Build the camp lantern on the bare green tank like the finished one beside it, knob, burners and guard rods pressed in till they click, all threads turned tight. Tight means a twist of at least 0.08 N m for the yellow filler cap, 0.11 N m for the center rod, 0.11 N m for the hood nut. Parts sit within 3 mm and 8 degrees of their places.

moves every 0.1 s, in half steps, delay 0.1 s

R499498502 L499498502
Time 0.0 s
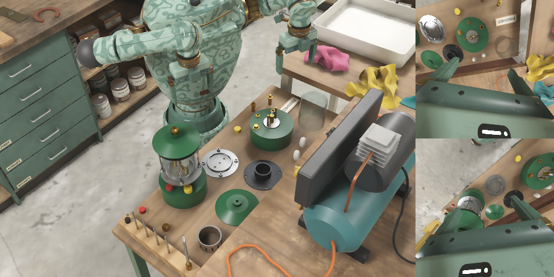C547 R473726510500600499590501544110e403685516 L556725539500600501590500544110e588686603

L499500502
R499494502
R499488502e500488504 Le500498500
R499482502e499482506 L500500500e502494501
R499478502e499478506 Le502492501
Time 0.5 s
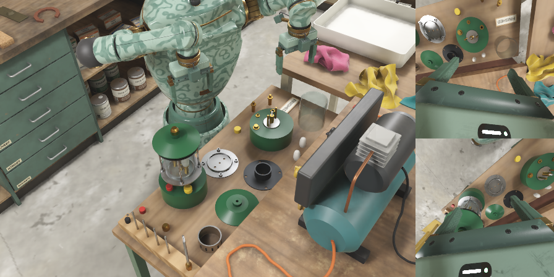C547 R473725510499600499590501544110e403684517 L556725539500600501590500544110e588686603

R499476502e500476509 Le501492503
R499474502e499472511 Le501490503
R499470502e499466511 Le501488503
R501464503498500499500e501462512 Le500484504
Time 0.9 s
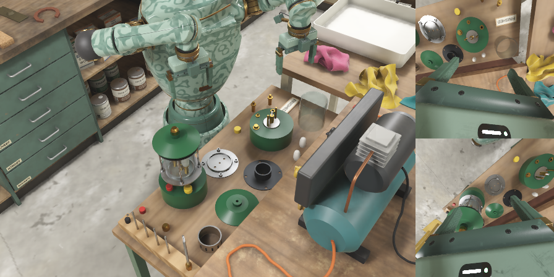C547 R473720510500600499590501544110e403679519 L556725539500600501590500544110e588684603

R498462504e501460512 Le501486503
R499460502e500458513 Le501486503
R500456500e501454514 Le498482504
R500456500e504454514 Le498484504
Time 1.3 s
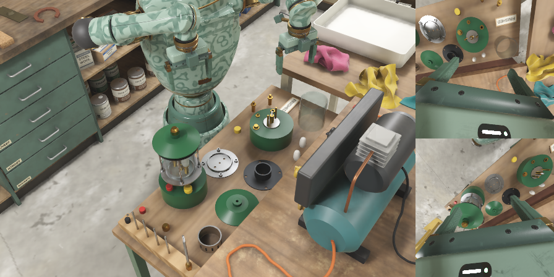C547 R473712510500600499590501544110e403670522 L556725539500600501590500544110e588680604

R499454502e501454514 Le498482504
R499454502e502454513 L500500500e498484504
R499454502e504452514 Le498482504
R500454500e504452514 Le498482504
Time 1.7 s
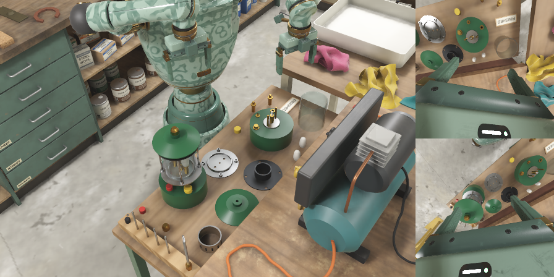C547 R473702510500600499590501544110e403660524 L556725539500600501590500543110e587677604

R500454500e504454514 Le498482504
R500458500e503458511 Le496484503
R500460500e503458511 Le496484503
R499460502e503458511 Le496484503
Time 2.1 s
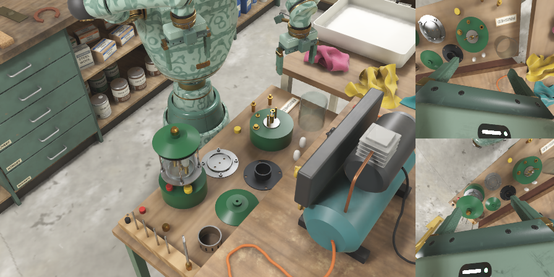C547 R473693510500600499590501544110e404651527 L556725539500600501590500544110e586673605

R499462502e502460508 Le496484503
R500464500e502460508 L500498500e496482503
R500468500500500500500e503462506 L500496500e496482503
R500472500e502466505 Le496484503
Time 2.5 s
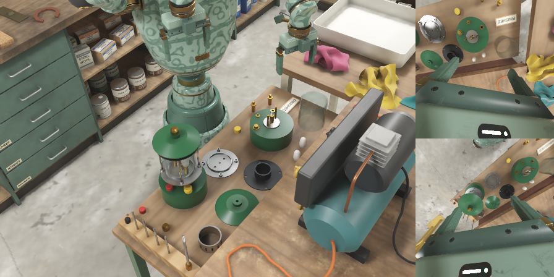C547 R473685510500600499590501544110e405642529 L556725539500600501590500543110e585669605

R500476500e503472504 Le496486503
R500480500e501480503 Le497490501
R500486500e501486503 L499498502
R500490500e501488503
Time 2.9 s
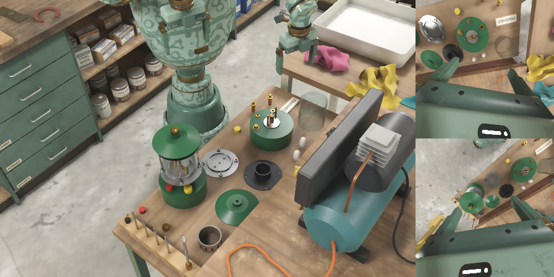C547 R473680510500600499590501544110e405636530 L556725539500600501590500543110e585666606

R499494502
hold
hold
hold
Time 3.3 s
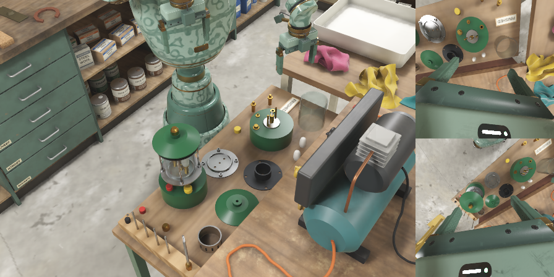C547 R473679510500600499590501544110e405635530 L556725539500600501590500543110e585666606

B500499501
B503496506
B507490516
B512483526
B516476536
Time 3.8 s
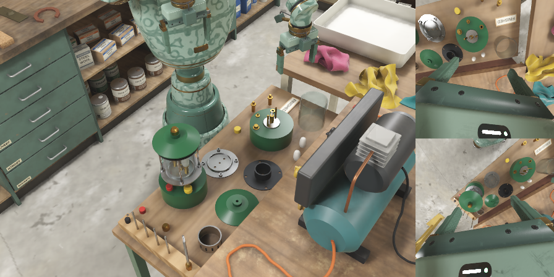C547 R475679509500600499589501546110e406635527 L557725540500600500589500545110e584666606

B520471544
B523468551
B525465555
B526464557
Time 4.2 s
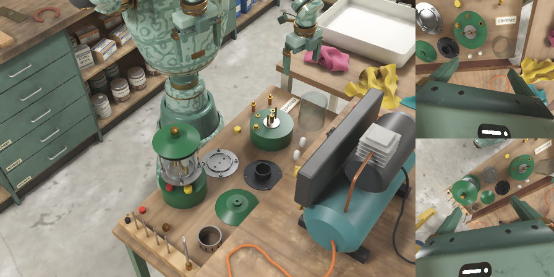C547 R483679499500600499582501557110e413635509 L561725540500600501583500556110e580666609

B526464557
B525465555
B522468551
B519472545
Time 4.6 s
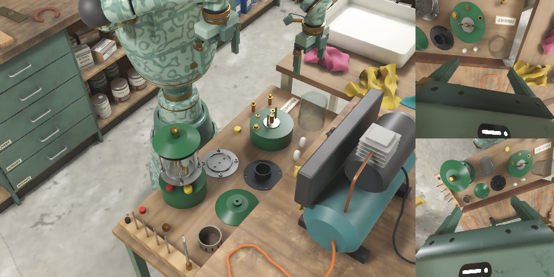C547 R498679487500600499572501569110e426635486 L568725541500600501573500569110e574666613

B516477536
B512482526
R500498503 B507489516
hold
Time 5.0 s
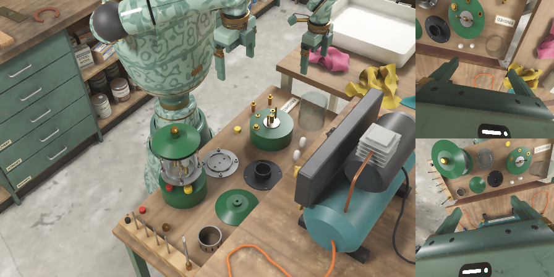C547 R508679482500600499564501577110e437635473 L571725542500600501564500576110e570666615

R499496506500500500500
hold
hold
hold
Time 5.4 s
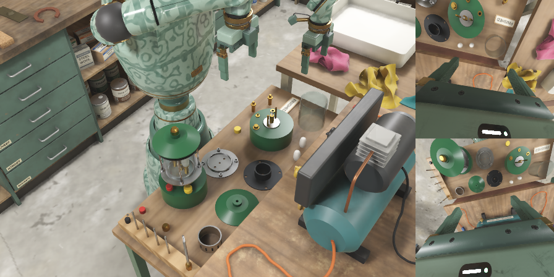C547 R509679482500600499563501578110e438635471 L572725543500600500564500577110e570666615

L481512502500500500496
L461528505500498500487
L436548505
L418562504500496500490
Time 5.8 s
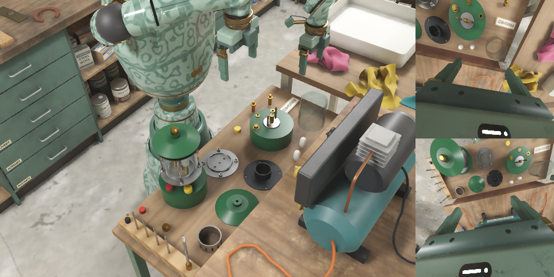C547 R509679481500600499563501578110e438635471 L568728543500600501563500578097e570667615

L408570504500496500500
L404572505500496500490
L403572508500496500500
L402572506498496501490
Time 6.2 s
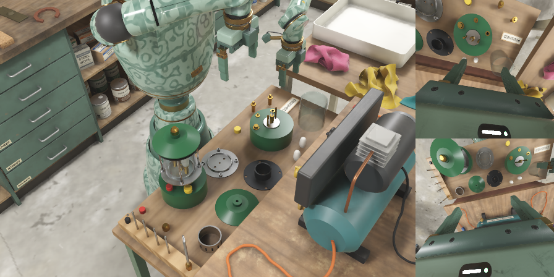C547 R509679481500600499563501578110e438635471 L550742544500600501561499579077e570672612

L402574506498496501500
L402574506500496500490
L402574506500496500500
L405574507498496501493
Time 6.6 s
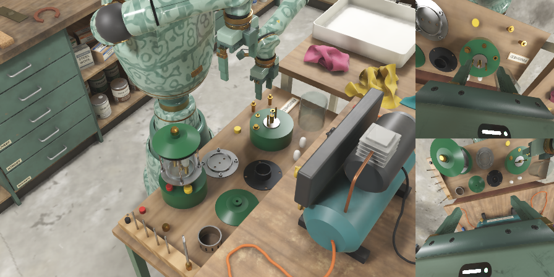C547 R509679481500600499563501578110e438635471 L529758545500600501559499581057e567681603

L418582507498496501500
L434590505e466576468
L457588503e470574483
L478576501e476562495
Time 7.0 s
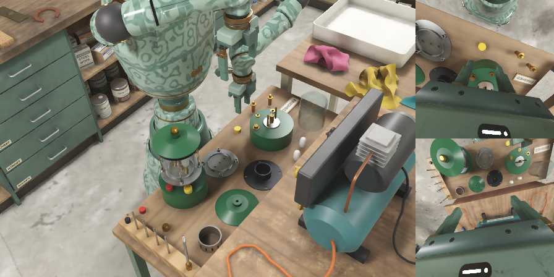C547 R509679481500600499563501578110e438635471 L512775546500600500556500583050e560694594

L494556502
L500538503
L500520500
hold
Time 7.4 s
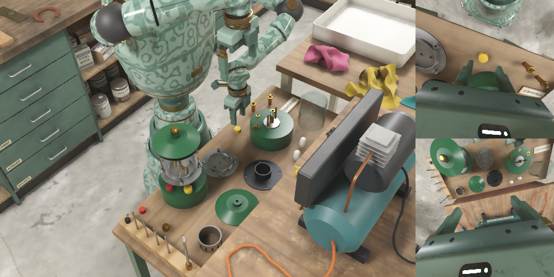C547 R509679481500600499563501578110e438635471 L509788547500600500556500583050e557704593

hold
hold
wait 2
L497514500
L495532496
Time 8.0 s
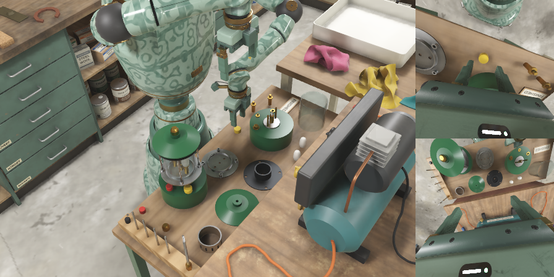C547 R509679481500600499563501578110e438635471 L509789547500600500556500583050e556705593

L495544496
L499546498
L500540500
L498530501
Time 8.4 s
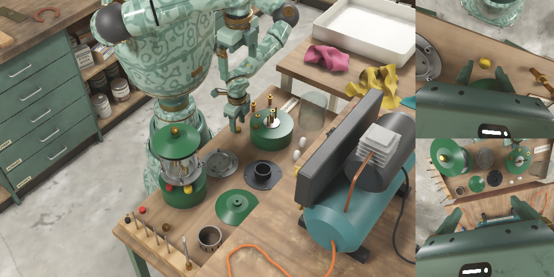C547 R509679481500600499563501578110e438635471 L508797546500600500556500583050e553710593

L498516501
hold
hold
L500500500500498500460
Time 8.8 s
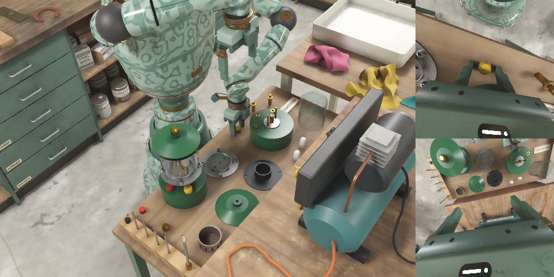C547 R509679481500600499563501578110e438635471 L508801546500600500556500583050e552713593

L500500500500500500460
L500498500500500500460
L500498500500500500490
L500498500500500500490
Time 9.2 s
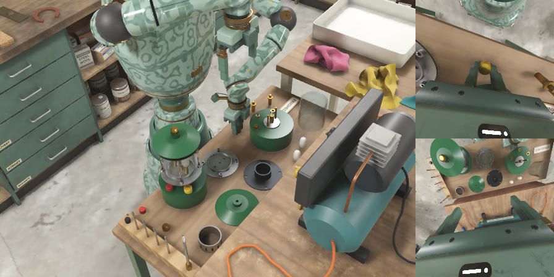C547 R509679481500600499563501578110e438635471 L508801546500600500556500583026e552713593

L500500500500500500490
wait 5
L498474501
L500444500
L503410498
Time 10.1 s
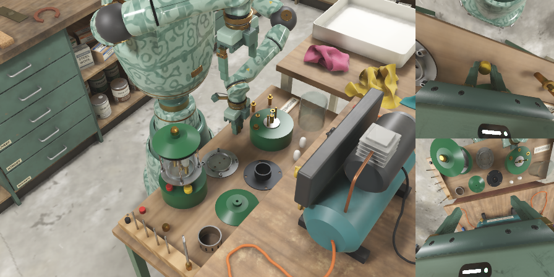C547 R509679481500600499563501578110e438635471 L508800546500600500556500583026e553712593

L507392492500496500500
L523398480502476499500
L539418465502454499500
L553446450501432502500
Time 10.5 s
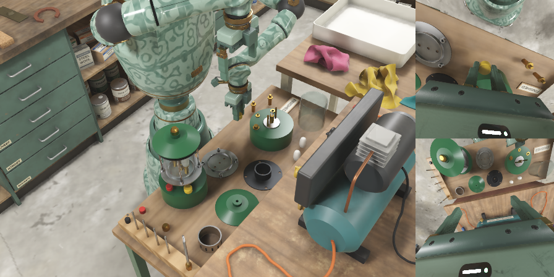C547 R509679481500600499563501578110e438635471 L510780544500600500550500586026e558699592

L559472445500420500500
L552498453500430500500
L538514464499450498500
L521528482497472500500
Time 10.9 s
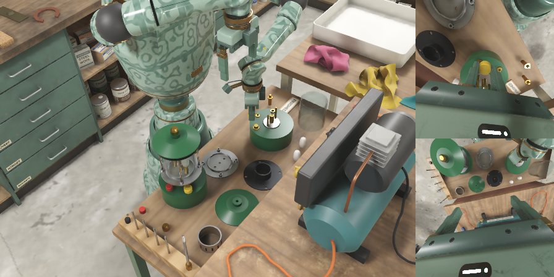C547 R509679481500600499563501578110e438635471 L523774533500600501497499600026e559693590

L508532494
L503522500
hold
hold
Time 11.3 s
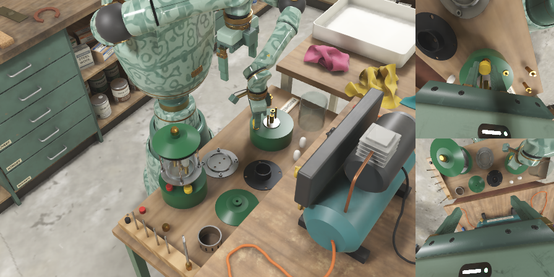C547 R509679481500600499563501578110e438635471 L525779531500600500489500599026e558696590

L498498501
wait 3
L498500501
L498502504
L498506507
L498508504
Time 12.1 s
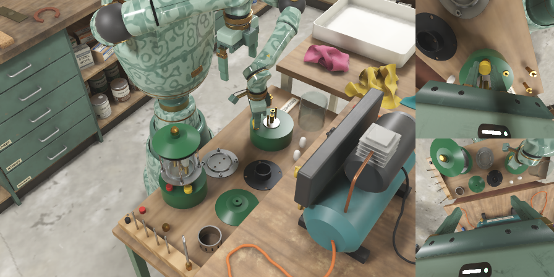C547 R509679481500600499563501578110e438635471 L524779531500600500490500599026e558697590

L498510501
L500510500
L498512501
L498512501
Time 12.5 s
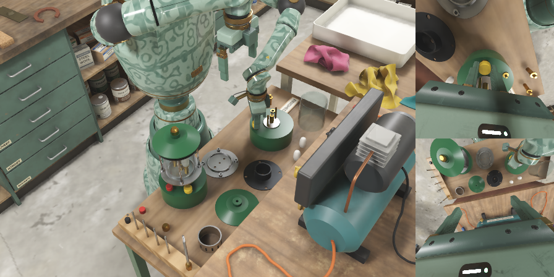C547 R509679481500600499563501578110e438635471 L524781532500600500490500599026e557698590

hold
hold
hold
L500502500500524500500
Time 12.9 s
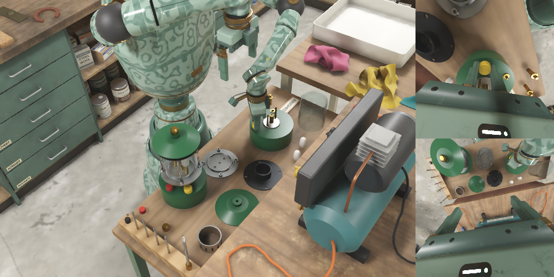C547 R509679481500600499563501578110e438635471 L524782532500600500490500599026e557699590

L500502500500550500500
L500502500500580500500
L500502500502604499500
L500502500502618499500
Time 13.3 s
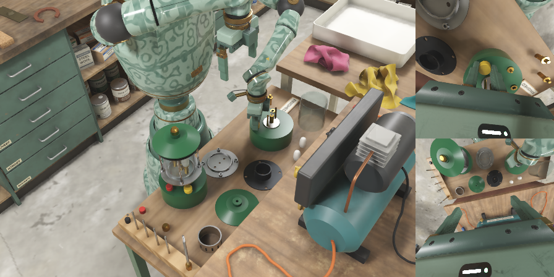C547 R509679481500600499563501578110e438635471 L524782532500600500532500595026e557699590

L498502501500620500500
L498502501502620499500
L498502501502620499500
L501502502500620500500
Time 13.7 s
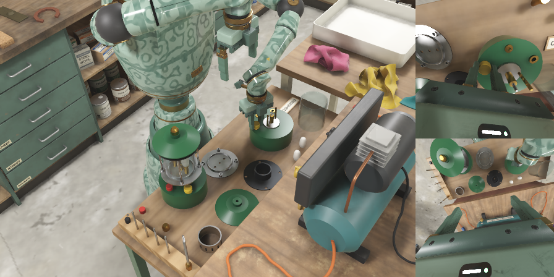C547 R509679481500600499563501578110e438635471 L524782532500600500593500538026e557701591

L501502502502620499500
L501502502500620497500
L501502502500620500500
L501502502500620500500
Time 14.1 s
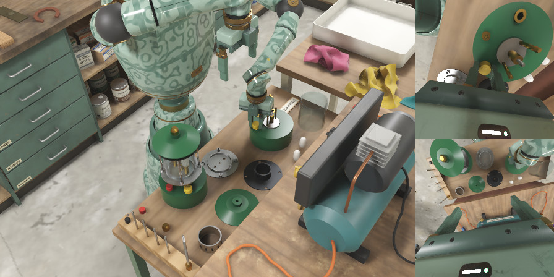C547 R509679481500600499563501578110e438635471 L524782532499600500589501454026e557702592

L501502502499620498500e499500498
L501502502499620498500
L501502502500620497500
L501502502500620497500
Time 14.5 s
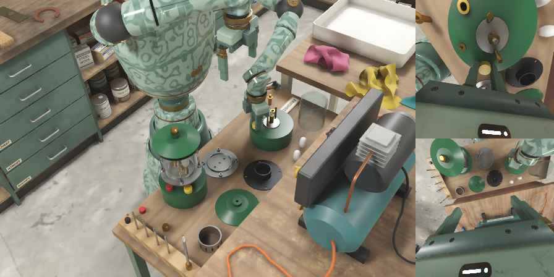C547 R509679481500600499563501578110e438635471 L524782532500600500523500403026e557702592

L501502502500620500500
L501502502500620500500
L501502502500620500500
L501502502500620500500
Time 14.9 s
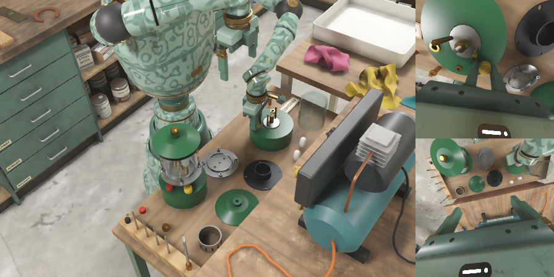C547 R509679481500600499563501578110e438635471 L524782532500600500441500419026e556703592

L500502500500620500500
L500502500500620500500
L500502500500620500500
L500502500500618500500
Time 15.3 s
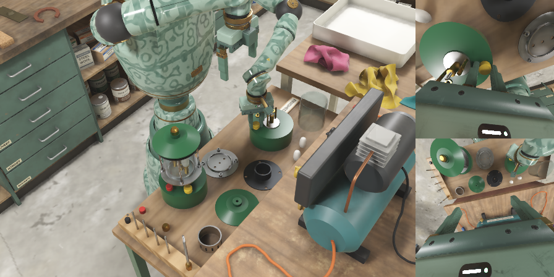C547 R509679481500600499563501578110e438635471 L524782532500600500400500493026e556705593

L500502500500614500500
L500502500500596500500
L500502500499570498500
L500502500499538498500
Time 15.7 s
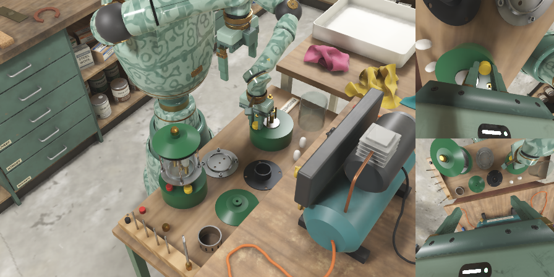C547 R509679481500600499563501578110e438635471 L524782532500600500422500562026e556706593

hold
hold
hold
L500500500500500500500
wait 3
L500500500500500500510
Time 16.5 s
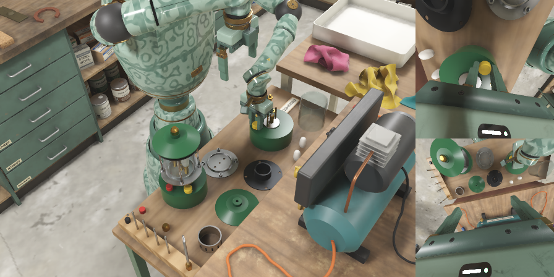C547 R509679481500600499563501578110e438635471 L524782532500600500429500570026e556706593

hold
hold
hold
L498498501500492500500
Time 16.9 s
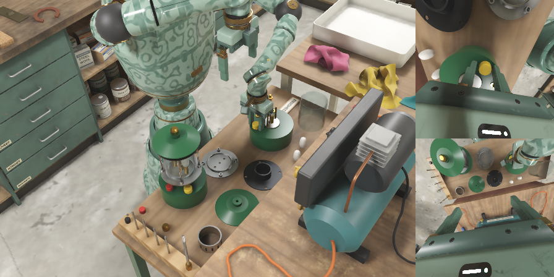C547 R509679481500600499563501578110e438635471 L524783532500600500429500570036e556706593

L498498501499470498500
L501498502499444498500
L501498502500414500500
L500500500500396500500
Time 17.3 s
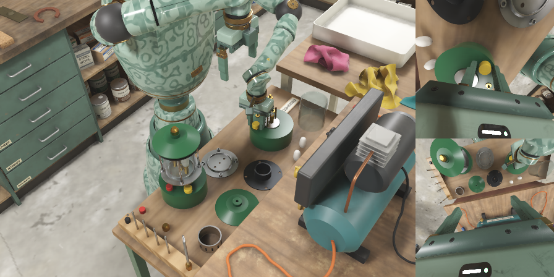C547 R509679481500600499563501578110e438635471 L524782532500600500412500547036e556706594

L498500501500388500500
L498498501500386500500
L500498500500386500500
L500500500500386500500
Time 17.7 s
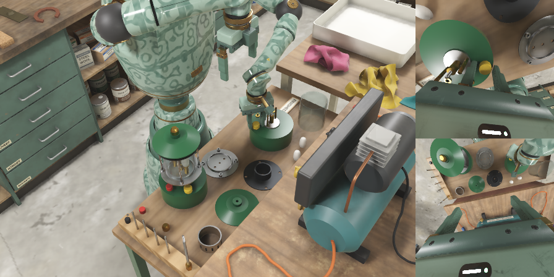C547 R509679481500600499563501578110e438635471 L524782532500600500405500468036e556705593

L500500500500386500500
L498498501500386500500
L498498501500388500500
L498500501499388498500
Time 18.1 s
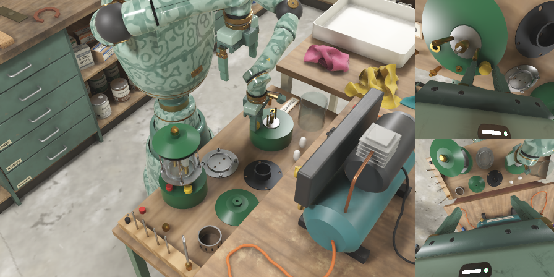C547 R509679481500600499563501578110e438635471 L524782532500600501460501409036e556704593

L500500500499386498500
L500498500498386501500
L500498500498386501500
L498500501500386500500
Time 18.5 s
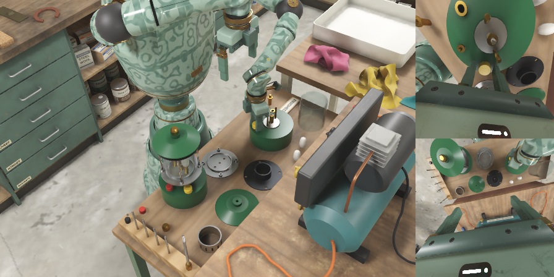C547 R509679481500600499563501578110e438635471 L524782532500600500540500408036e556703592

L498500501500386500500
L500498500500388500500
L500498500500388500500
L498500501498386501500
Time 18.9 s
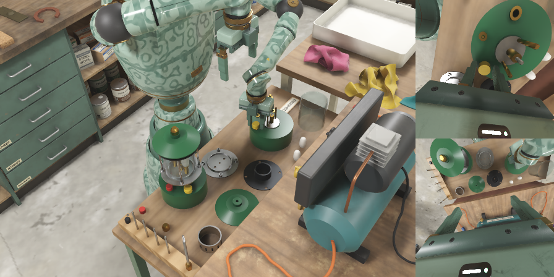C547 R509679481500600499563501578110e438635471 L524782532500600500594500466036e557703592

L498500501498386501500
L500498500500386500500e501488494
L500498500500386500500
L500500500500386500500
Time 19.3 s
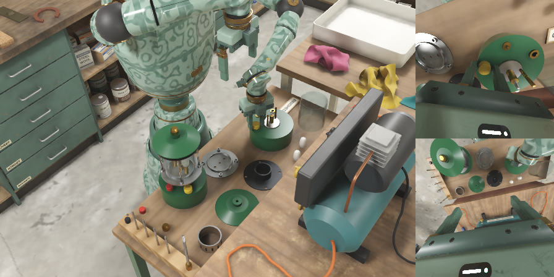C547 R509679481500600499563501578110e438635471 L524782532500600500588500547036e557701591

L498500501500388500500
L500498500498388501500
L500498500498386501500
L498500501500394500500
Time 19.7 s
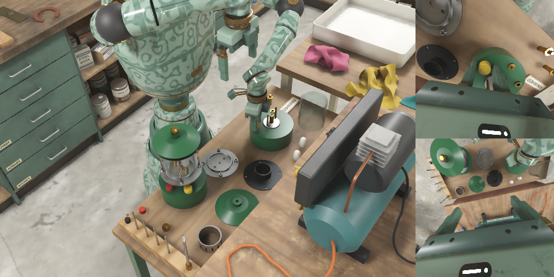C547 R509679481500600499563501578110e438635471 L524782532500600500526500597036e557700591

L498500501500416500500
L498500501500442500500
L501498502500472500500
L500498500500492500464
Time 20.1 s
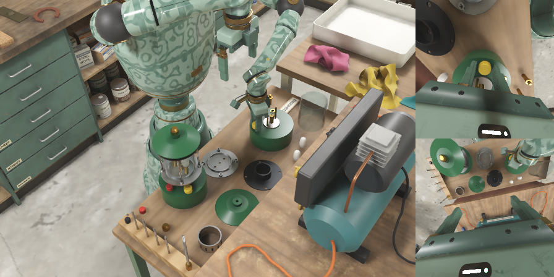C547 R509679481500600499563501578110e438635471 L524782532500600500472500596036e557699590

hold
hold
hold
L498500501500510500500
L498500501500530500500
